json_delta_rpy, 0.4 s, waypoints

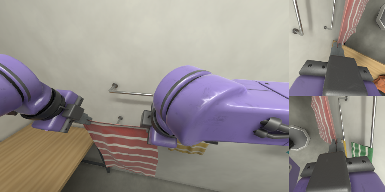R 349 -22 1334, 55 17 -82, 84 -14 53, 6. L 380 198 1338, 52 -9 -85, -83 14 -53, 2. Base. Head 0 30. Camera 141 0 1572, 87 0 -50, 0 -100 0

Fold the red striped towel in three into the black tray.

{"right": {"position": {"x": -0.1, "y": 0.0, "z": 0.0}, "grip": 0.05}, "left": {"grip": 0.00}, "base": {"forward": 5.4, "left": 0.1, "turn_left": 1.3}}
